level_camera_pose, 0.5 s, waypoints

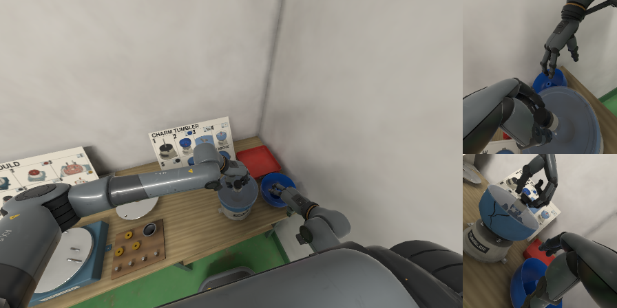R 207 617 279, -7 94 33, -50 -32 81, 96, tips 17 -13 122, 29 106 123, 6 107 125, -13 40 67. L 23 554 328, -1 100 -1, -92 -1 -39, 38, tips 16 -20 124, 26 -74 125, 6 -73 124, -13 -41 62. Base. Head -14 49. Camera 771, 0 75 66, 100 0 0
R552654320493594533450468581096t500500500i500500500m500500500r500500500 L506639332499600499408499461038t500500500i500500500m500500500r500500500 B500500500 E500500

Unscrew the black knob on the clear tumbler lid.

Rr500499500 L506638333500600499416500555038i500501500m500499500r500501505
